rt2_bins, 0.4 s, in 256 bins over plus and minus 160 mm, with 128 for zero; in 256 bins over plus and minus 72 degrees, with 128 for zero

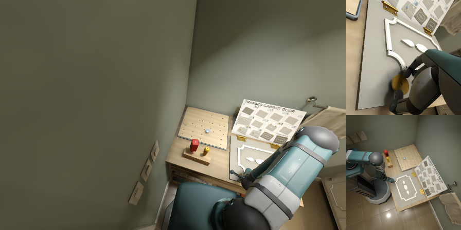R 352 -186 34, -1 3 -100, 80 -60 -2, 20, tips 17 22 107, 17 69 108, 6 45 63. Base. Camera 13 194 967, 60 18 -78, 28 -96 0

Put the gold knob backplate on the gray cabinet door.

0 128 128 126 128 128 128 243 128 128 128 128 128 128 128 128 128 128 128 128
